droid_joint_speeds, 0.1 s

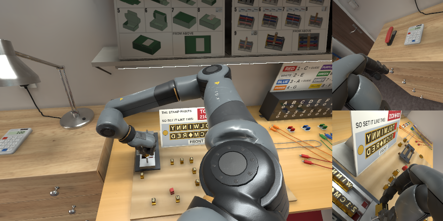R joints 66 77 -80 104 -98 107 -10, 415 -322 974, 0 0 -100, -63 -78 0, 0, tips 16 34 123, 24 57 125, 6 44 66, -13 41 58. L joints 42 56 -21 124 51 -99 50, 569 208 1183, 0 0 -100, -100 0 0, 96, tips 17 13 122, 29 -106 123, 6 -107 125, -18 -107 121. Torso joints 726. Base. Head -51 38. Camera 105 -67 1494, 50 -62 -61, -78 -63 0

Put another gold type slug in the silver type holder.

[-0.15, -0.09, 0.08, -0.92, 0.45, 0.01, 0.44, 1.00, 0.000, 0.000, 0.000, 0.000, 0.000, 0.000, 0.000, 0.005, -0.016, -0.001, 0.009, -0.011, -0.01, 0.00, 0.01, 0.01, 0.00, 0.00, 0.00, 0.00, 0.000, 0.000, 0.000, 0.000, 0.000, 0.000, 0.000, 0.000, 0.000, 0.000, 0.000, 0.000, 0.000, 0.000, 0.000, 0.00, 0.00, 0.00]
